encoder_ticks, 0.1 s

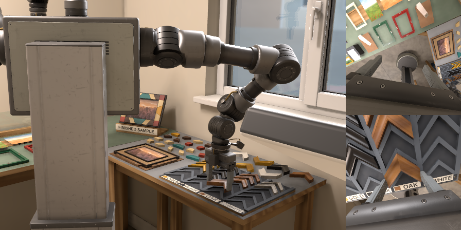R joints 52 83 -110 126 -40 -33 -9, 198 -463 41, -1 0 -100, -81 -59 0, 87. L joints 134 15 -133 76 -74 48 142, 588 236 498, 0 0 -100, 0 -100 0, 110. Torso joints 856. Base. Camera -1146 -184 619, 97 -8 -23, -8 -100 2
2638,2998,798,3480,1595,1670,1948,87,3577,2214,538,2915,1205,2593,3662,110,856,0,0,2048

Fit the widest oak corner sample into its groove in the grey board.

2625,2987,796,3467,1609,1670,1932,77,3577,2215,538,2916,1205,2593,3662,110,856,0,0,2048
